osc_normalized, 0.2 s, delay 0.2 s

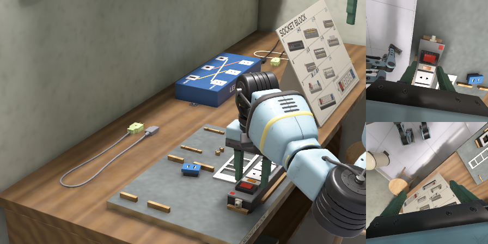R 427 61 324, 0 0 -100, 0 100 0, 110. L 272 539 69, 1 0 -100, 88 47 1, 50. Base. Camera -617 1253 733, 77 -47 -42, -52 -85 0

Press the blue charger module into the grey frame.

[0.000, 0.000, 0.000, 0.000, 0.000, 0.000, -1.00, 0.145, 0.056, 0.037, -0.006, 0.002, 0.079, 0.09, 0.000, 0.000, 0.000]
